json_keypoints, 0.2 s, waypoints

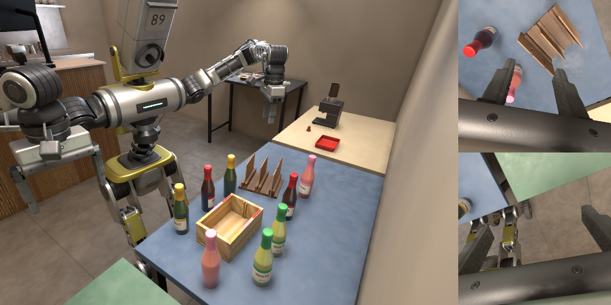R 359 -348 344, 0 0 -100, 0 -100 0, 110. L 397 281 347, 0 0 -100, -80 59 0, 48. Base. Camera 847 -430 663, -58 65 -49, 73 68 4
{"right": {"points": [359.1, -348.8, 463.8, 359.3, -283.3, 344.1, 359.4, -413.3, 343.5]}, "left": {"points": [397.5, 281.0, 466.6, 369.8, 301.2, 346.7, 424.4, 260.9, 346.5]}, "base": [0.0, 0.0, 0.000]}

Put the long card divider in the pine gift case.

{"right": {"points": [359.0, -350.8, 460.8, 359.1, -285.9, 340.8, 359.1, -415.9, 340.8]}, "left": {"points": [412.8, 314.6, 433.5, 388.8, 322.2, 313.4, 437.2, 306.2, 313.6]}}
